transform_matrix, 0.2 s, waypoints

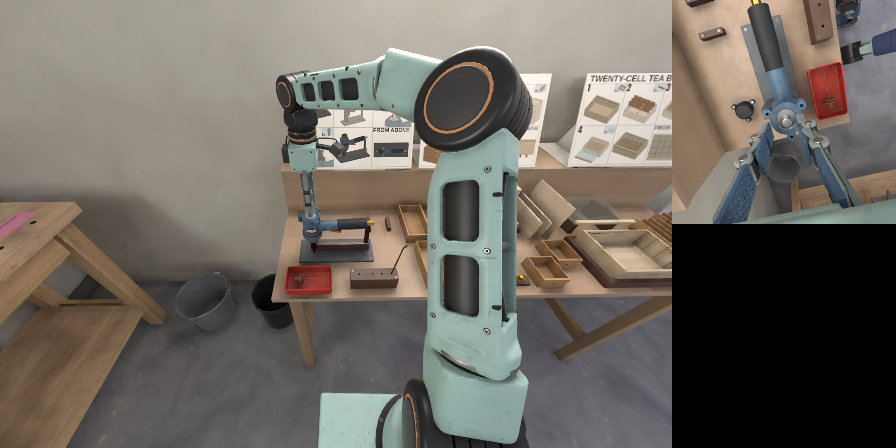R 530 220 1047, -1 -1 -100, -100 -4 1, 34. Base. Camera 1 136 1472, 72 1 -70, 2 -100 0
matrix: 0.039 -0.999 -0.008 0.530 -0.999 -0.039 -0.007 0.220 0.007 0.008 -1.000 1.047; gripper: 0.034
base: 0.000 0.000 0.000

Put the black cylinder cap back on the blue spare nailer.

matrix: 0.039 -0.999 -0.009 0.572 -0.999 -0.039 -0.007 0.222 0.007 0.010 -1.000 1.057; gripper: 0.061
